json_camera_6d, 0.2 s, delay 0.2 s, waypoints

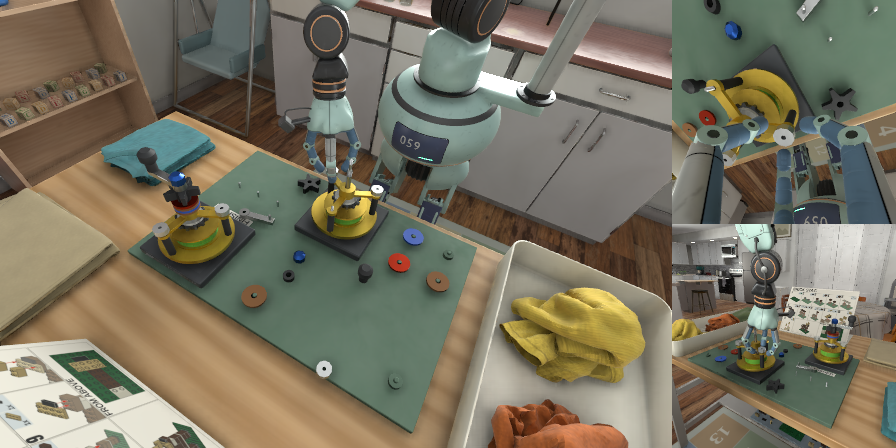R -7 -115 681, 3 79 61, 1 -61 79, 42, tips 0 -29 147, 25 15 146, -26 15 146. Base. Camera 553, 8 -66 -75
{"arm": {"position": [-0.007, -0.115, 0.681], "rotation": [-1.000, 0.013, 0.028, 0.014, -0.615, 0.789], "gripper": 0.042, "thumb": [0.000, -0.029, 0.147], "index": [0.025, 0.015, 0.146], "middle": [-0.026, 0.015, 0.146]}, "base": [0.000, 0.000, 0.000]}

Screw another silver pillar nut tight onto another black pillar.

{"arm": {"position": [-0.007, -0.114, 0.681], "rotation": [-0.771, 0.416, -0.483, -0.637, -0.510, 0.578], "gripper": 0.022, "thumb": [0.000, -0.017, 0.147], "index": [0.015, 0.009, 0.146], "middle": [-0.016, 0.009, 0.146]}, "base": [0.000, 0.000, 0.000]}
